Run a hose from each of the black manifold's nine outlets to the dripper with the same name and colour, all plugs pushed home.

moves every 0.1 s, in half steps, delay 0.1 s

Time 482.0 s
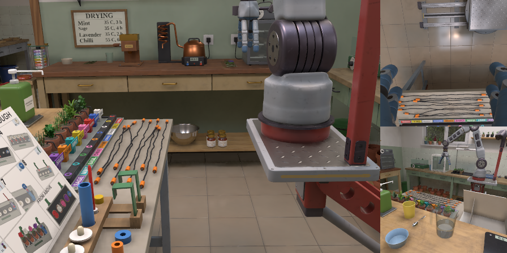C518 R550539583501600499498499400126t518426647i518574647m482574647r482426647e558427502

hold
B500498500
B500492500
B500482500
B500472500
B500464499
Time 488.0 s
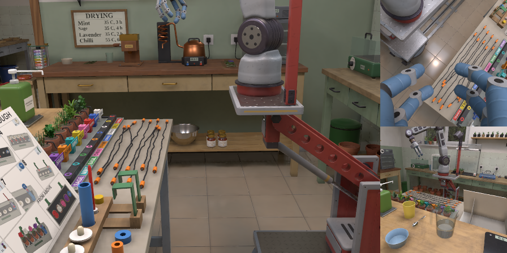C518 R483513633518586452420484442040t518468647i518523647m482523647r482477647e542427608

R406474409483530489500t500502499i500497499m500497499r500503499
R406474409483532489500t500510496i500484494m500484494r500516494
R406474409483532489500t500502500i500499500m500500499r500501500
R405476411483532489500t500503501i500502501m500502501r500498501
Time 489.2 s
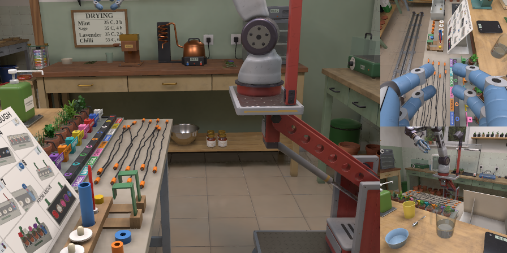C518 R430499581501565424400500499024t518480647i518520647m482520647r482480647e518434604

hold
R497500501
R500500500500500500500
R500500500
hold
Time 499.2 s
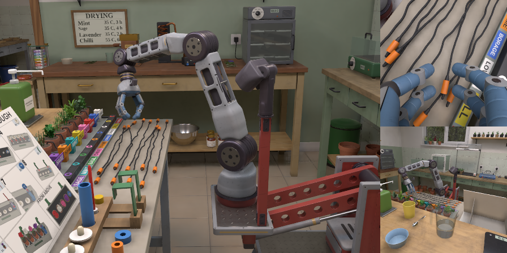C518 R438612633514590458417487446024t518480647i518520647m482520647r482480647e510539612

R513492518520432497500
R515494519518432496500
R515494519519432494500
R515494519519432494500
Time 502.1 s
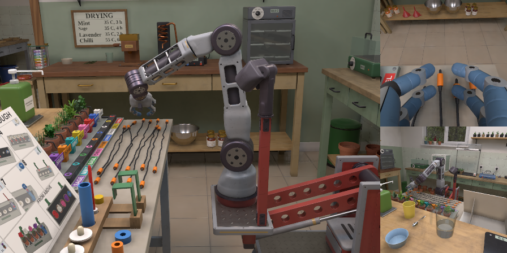C518 R449613656500564577600500499021t518482647i518519647m482519647r482481647e533533594

R493518510499500502500t500509497i500486495m500486495r500514495
R493516510t500501500i500498500m500498500r500501500
R494516508t500500501r500500501
R496518507t500497501r500495502
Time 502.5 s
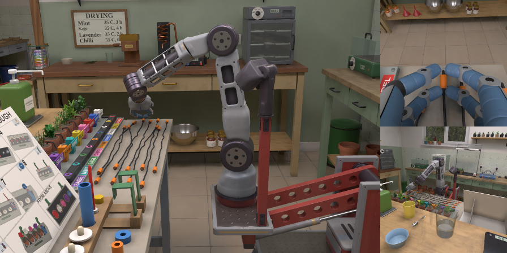C518 R447617659500564576600501499003t518490645i518508644m482508644r482491644e529533594

R497522505
R500524504
R501520503
R501514503
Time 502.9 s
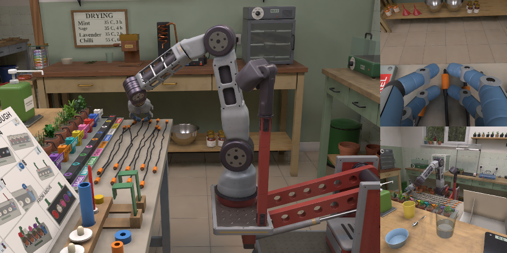C518 R446621660500564576600501499011t518487646i518513647m482513647r482487646e527533595

R499514502
Rm500503501
Rm500504501r500498501
hold
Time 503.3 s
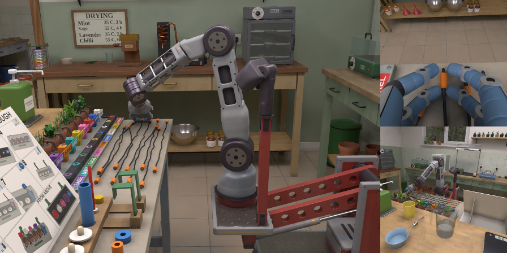C518 R446621660499565576600502499011t518487646i518513647m482511646r482489646e527533595

Rm500505501r500497502
Rr500496502
Rm500506502
Rr500495502
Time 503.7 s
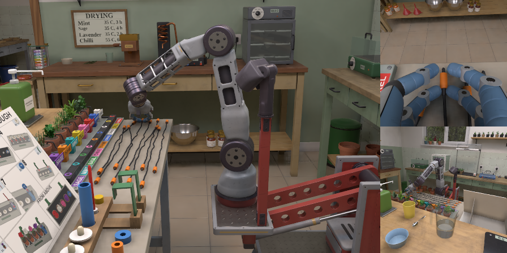C518 R446621660499565576600502499011t518487646i518513647m482511646r482489646e527533595

Rm500506502
Rm500506502
R502508501m500506502r500495502
R502506501501502498500m500507502
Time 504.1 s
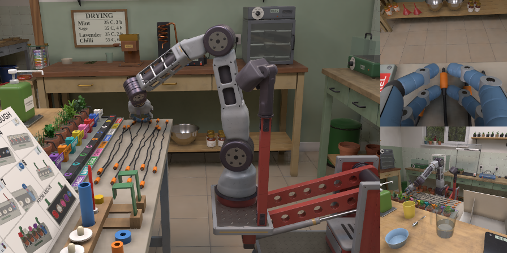C518 R446621660499565576600502500011t518487646i518513647m482512646r482488647e527533595

R501504503r500495501
hold
hold
hold
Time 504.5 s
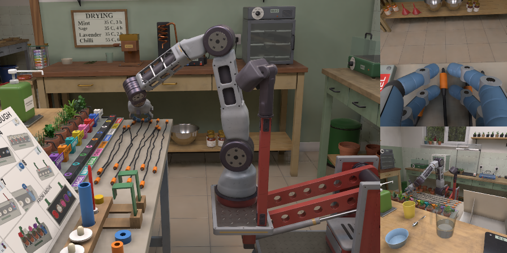C518 R446621660500565576600501499011t518487646i518513647m482516647r482486647e526533595

Rm500501501
Rm500501500
Rm500501500
Rm500500499r500499500
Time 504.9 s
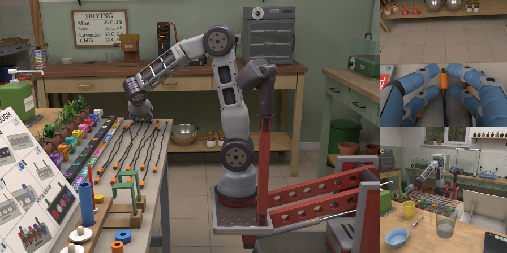C518 R446621660500565576600501499011t518487646i518513647m482516648r482485647e526533595

Rt500491501i500510500m500487496r500513496
Rm500481492r500518492
Rt500492500m500484493
hold
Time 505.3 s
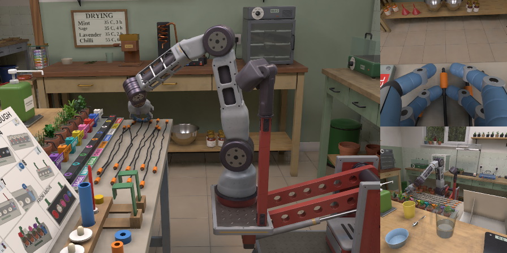C518 R446622660500565576600501499023t518480647i518519647m482509645r482491645e526534595

Rm500488494
hold
hold
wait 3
R500488500
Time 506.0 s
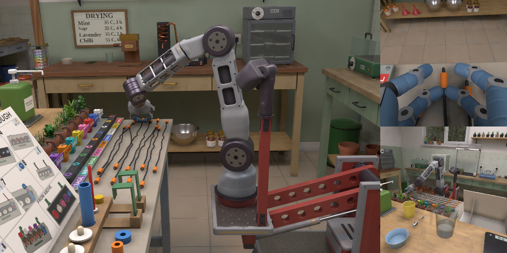C518 R446622660500565576600501499030t518477646i518523647m482509645r482492645e526533595

R500474500
R496454503494508508500
R494442503484518517500
R488432505475530530500
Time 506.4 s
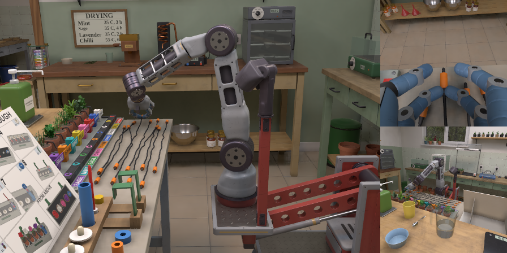C518 R446616660501567574600504495030t518477646i518523647m482509645r482492645e528533595

R484432505468538539500
R478434507463542544500
R472440506463542544500
R466446505463544544500
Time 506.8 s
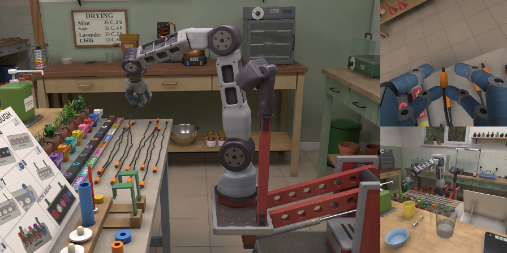C518 R442603661498582557591526466030t518477646i518523647m482509645r482492645e532533595

R461452504463544544500
R455458503463542544500
R450464501463542544500
R446470499463544544500
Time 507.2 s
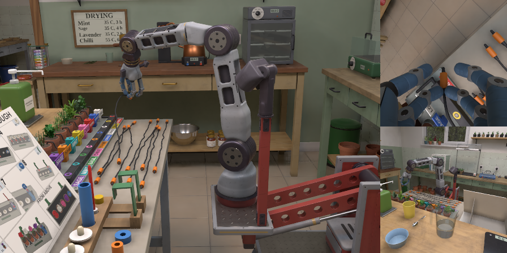C518 R433594661486592537566537434030t518477646i518523647m482509645r482492645e529533598

R442478499463544544500
R437488498463542544500
R434496497465542545500
R432506496465542545500
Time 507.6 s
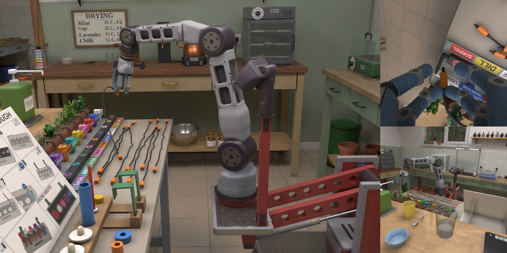C518 R421590660467592520531531410030t518477646i518523647m482509645r482492645e525534601

R433518494463542544500
R437528496464540542500
R442532494468536539500
R454532496476530533500
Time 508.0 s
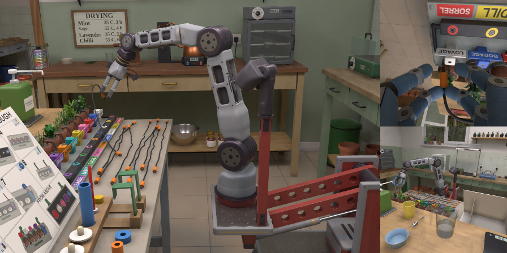C518 R407593658446583512496511401030t518477646i518523647m482509645r482492645e523535604

R468528497483522523500
R483518498492512511500
hold
R501500498499500502500
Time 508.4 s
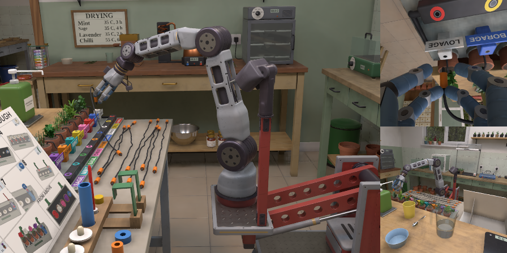C518 R401598658436576511482500402030t518477646i518523647m482509645r482492645e522535604

hold
hold
hold
R504516497499498502500
R506530494500500504500
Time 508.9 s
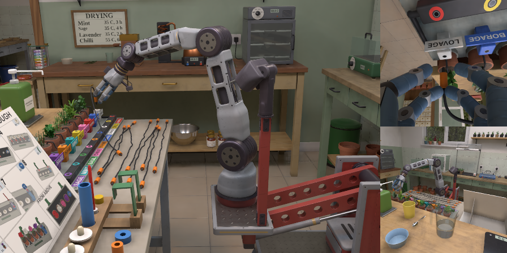C518 R401598658436576511482499402030t518477646i518523647m482509645r482492645e522535604

R505532496500500504500
R502520496
R500516500
R500514500
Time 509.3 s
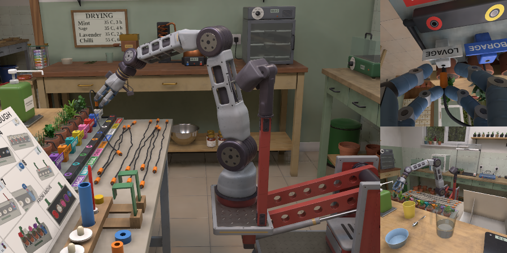C518 R402603657434574511482498402030t518477646i518523647m482509645r482492645e523535604

R500510500
hold
hold
hold
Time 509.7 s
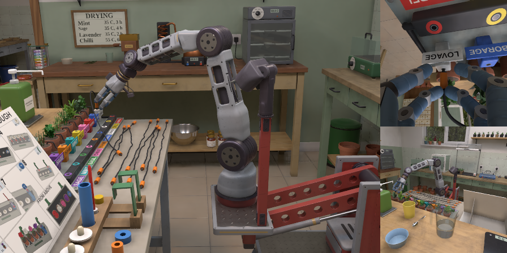C518 R402604657434574511482498402030t518477646i518523647m482509645r482492645e523535604

R497510501
R496516500
R496522500
R497524501
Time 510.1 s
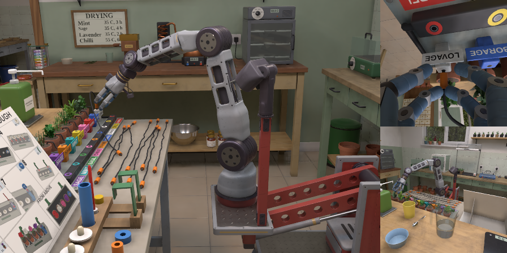C518 R401605657433574511482499402030t518477646i518523647m482509644r482491644e522535604

R500530500
R500534500
R498532499
hold
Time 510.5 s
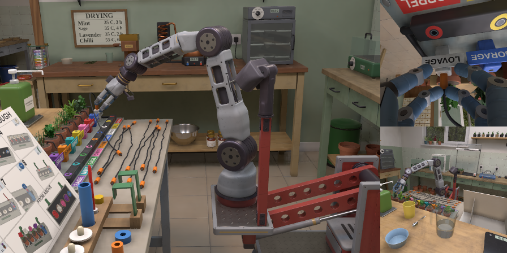C518 R402607657432573511482499402030t518477646i518523647m482509644r482491644e522535604

hold
R497508501
R497496501
R496494500
R496494500
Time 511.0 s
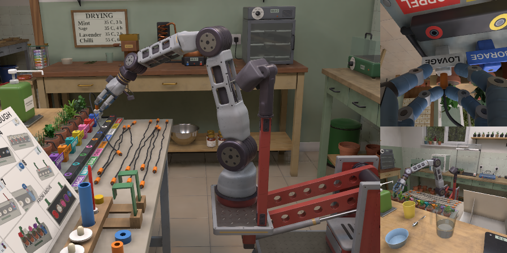C518 R402607657434574511482498402030t518477646i518523647m482509644r482492644e522535604

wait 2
Rm500494498r500506498
Rm500501500r500501500
Rt500499500i500501500r500499500
R500496500t500501500i500499500
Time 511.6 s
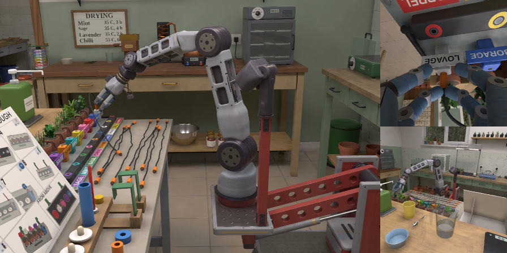C518 R401606657434575511482498402030t518477646i518523647m482509645r482491645e522535604

R508488498
R524474493t500502500i500498500
R543456480497502496500t500502500i500498500m500502500r500498500
R562440460493504492500m500507501r500493501
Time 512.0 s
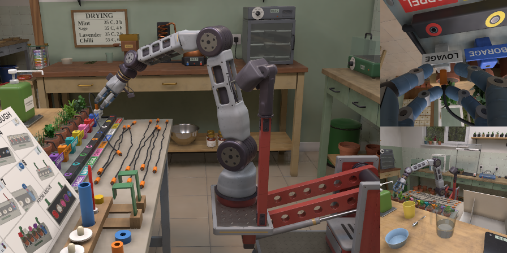C518 R403604656434574511482498402028t518478646i518522647m482510644r482491644e524534603

R570436436487508482500m500509502r500490502
R573440414479514471500m500508502
R566454397471520460500m500506501r500494501
R558466386466524453500
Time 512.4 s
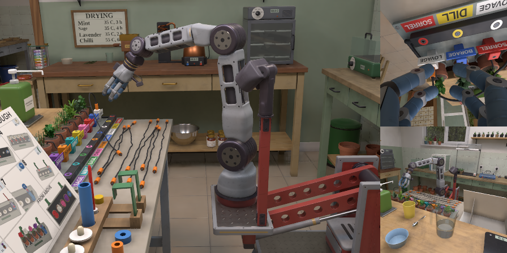C518 R416592645443582508476493403025t518480646i518521647m482517646r482483646e536532596

R547482378463524446500
R540494374461526445500
R531506374459526444500
R525516375459526444500
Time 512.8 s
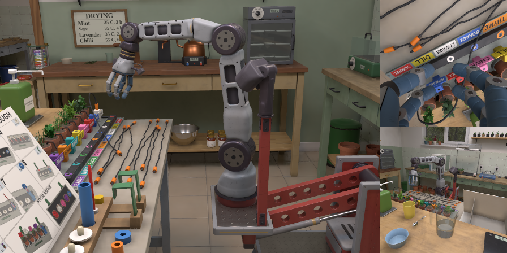C518 R429588618478597491453482414025t518480646i518521647m482521646r482480646e532533595

R518526376459526444500
R516534377461526445500
R511544381459526444500
R506554386459526444500
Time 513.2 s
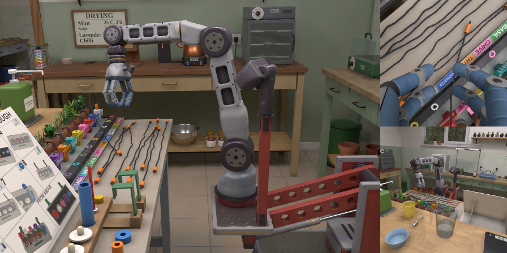C518 R434593593510594467431483429025t518480646i518521647m482521646r482480646e519535596

R503566395460524447500
R502578406463524451500
R498580431468520458500
R497572458475516466500
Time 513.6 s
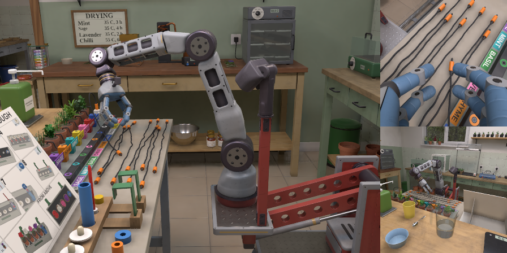C518 R436603574531578445418492444025t518480646i518521647m482521646r482480646e509538596

R496550482484510478500
R498524495
R498506499498502499500
hold
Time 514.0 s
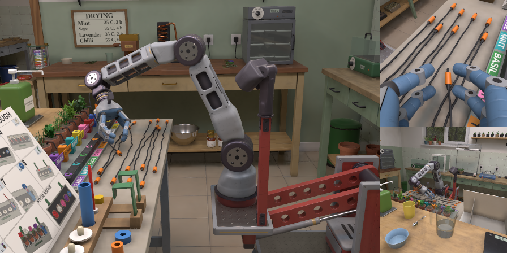C518 R435613568538565434413501451025t518480646i518521647m482521646r482480646e500541598

hold
R498506495t500501500i500498500m500499500r500501500
R498510490500502500500t500505500i500495500m500496500r500504500
R499512488i500495500
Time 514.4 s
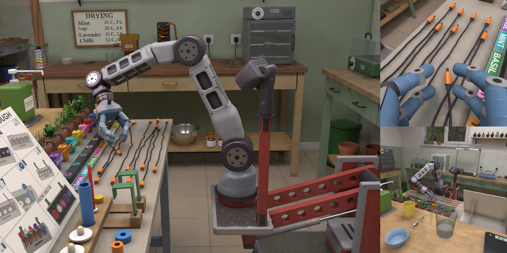C518 R435614567537565433413500451024t518480646i518520647m482520646r482480646e500541597

R499510488t500504500i500495500m500496500r500504500
R499510488t500503499i500495498m500495499r500505499
R498512490t500512495i500482492m500482493r500518493
R498512495t500501500i500499500m500499500r500501500
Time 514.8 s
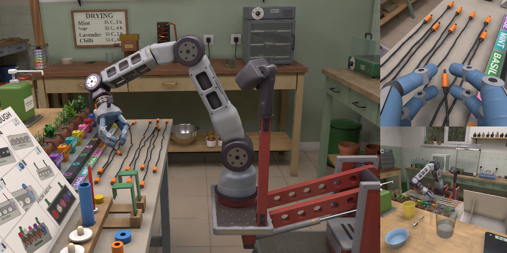C518 R435616565537565433412500452014t518485646i518515646m482516646r482484646e500542597

R500512496t500505499i500493498m500493498r500507498
R502516496t500494503i500508504m500507504r500492504
R502522496500502500500m500505502
R500522496r500494502
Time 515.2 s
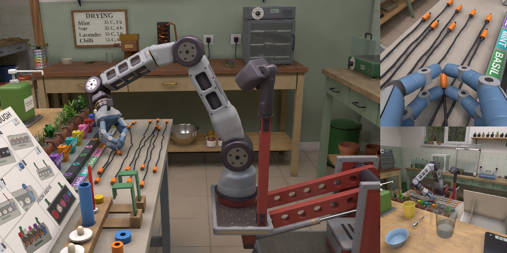C518 R435619564537565433412500452002t518490645i518508644m482509644r482491644e499542597

R501516498
R501508498
Ri500501500
Rr500499501
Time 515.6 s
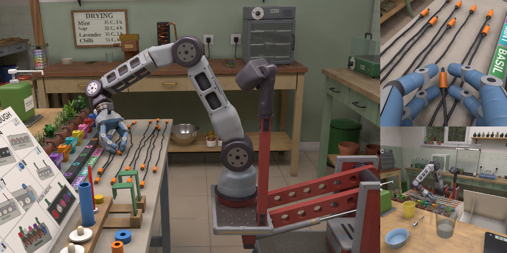C518 R435621564536564433412500453012t518486647i518514646m482514646r482486646e498542597

hold
Rm500501501
Rt500492500i500509500m500481491r500519491
hold
Rm500484492r500516492
Ri500503500m500486493r500514493
hold
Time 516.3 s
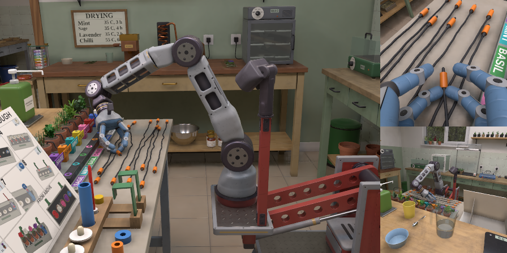C518 R435622564536565433412500453028t518478647i518522646m482509644r482491644e498542597

hold
hold
hold
hold
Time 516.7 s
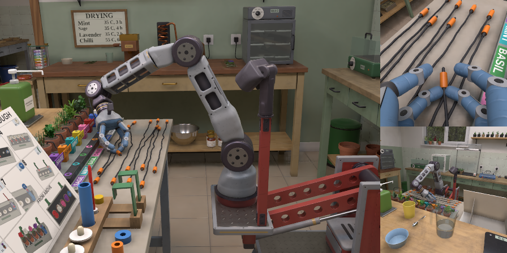C518 R435622564536565433412500453029t518478647i518523646m482509644r482491644e498542597

hold
hold
hold
hold
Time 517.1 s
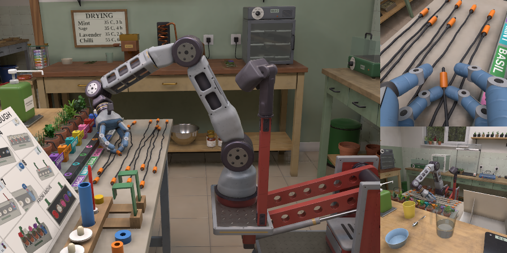C518 R435622564536565433412500453029t518478647i518523646m482509644r482491644e498542597

hold
hold
hold
R500500500
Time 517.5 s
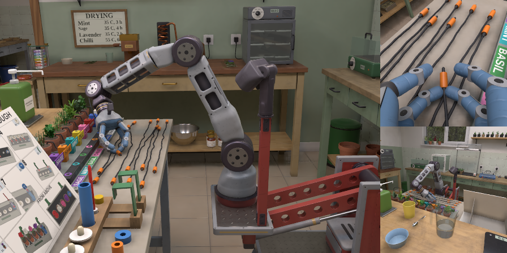C518 R435622564536565433412500453029t518478647i518523646m482509644r482491644e498542597

R499486502
R500468504502498501500
R501446514506494510500
R504434522512488520500
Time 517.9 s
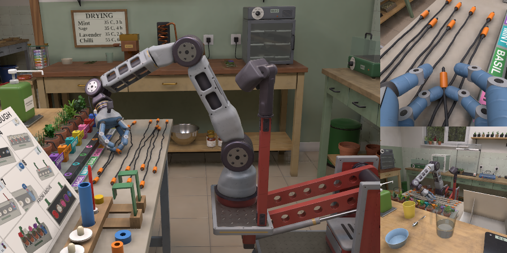C518 R435619564536565433412500452029t518478647i518523646m482509644r482491644e499542597

R504428536521480534500
R505434546528474545500
R504440556532472551500
R503450563532472551500
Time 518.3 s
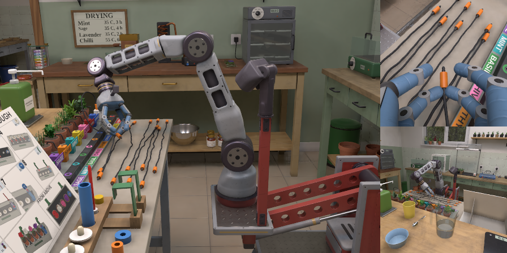C518 R436605572526582450422487439029t518478647i518523646m482509644r482491644e514536595

R499460570533472549500
R496468575533472549500
R494476580534472552500
R491482581534472552500
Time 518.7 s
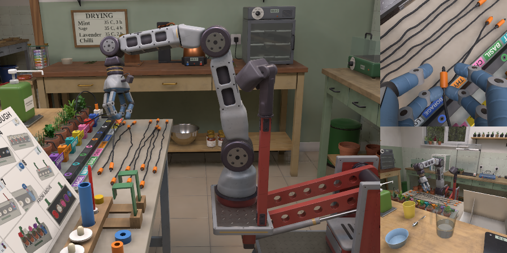C518 R434598587502596472442478421029t518478647i518523646m482509644r482491644e529533594

R485490583534472552500
R479500582535472550500
R473512581535472550500
R466524577532472551500
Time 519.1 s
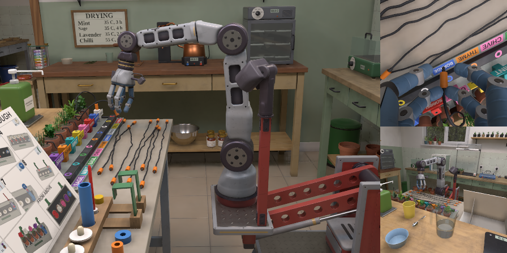C518 R431596603475596489464480409029t518478647i518523646m482509644r482491644e540532592

R458536566531474548500
R454544553528476545500
R458544532522482535500
R468538517515488526500
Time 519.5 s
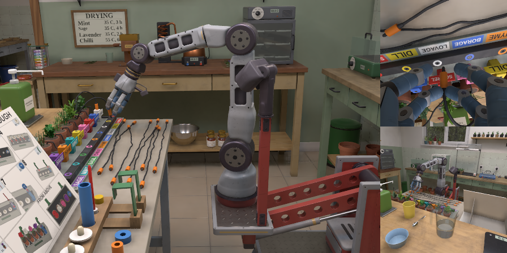C518 R422602616446584501487492401029t518478647i518523646m482509644r482491644e546532591

R481522506508494515500
R493510501503498506500
hold
hold
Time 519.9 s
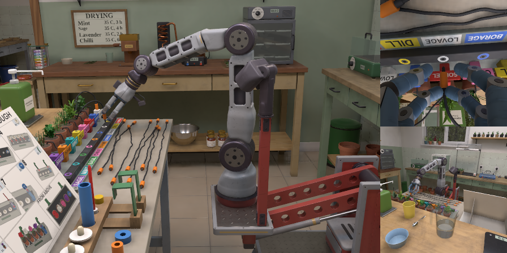C518 R418607618436577503493498400029t518478647i518523646m482509644r482491644e545532591

hold
R497514501502500505500
R496526503502500508500
R497528501
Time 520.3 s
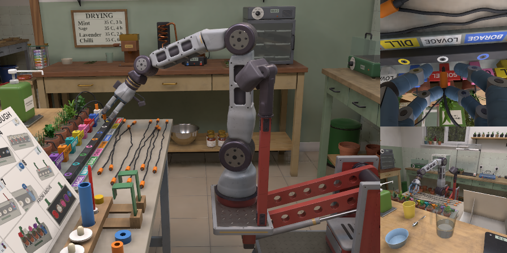C518 R417607618435576504493499400029t518478647i518523646m482509644r482491644e545532591

R498520499501500503500
R498516499
R500514500
hold
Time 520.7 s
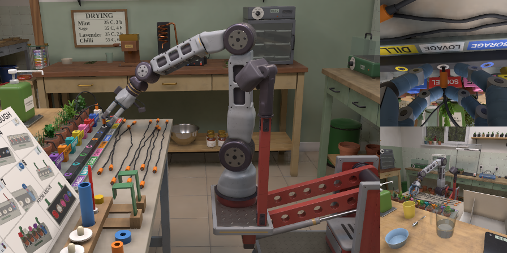C518 R417612619433574504493500400029t518478647i518523646m482509644r482491644e544532591

hold
R500504500
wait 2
R498510499
R497516501
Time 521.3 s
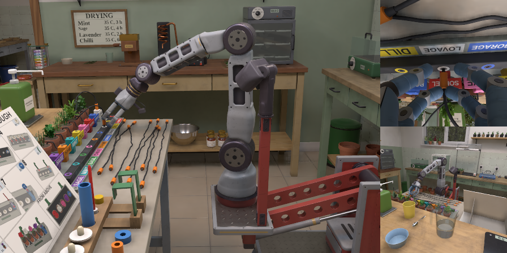C518 R417612619432574504493499400029t518478647i518523646m482509644r482491644e544532592

R497524501
R500526500
R501532498
R500534500
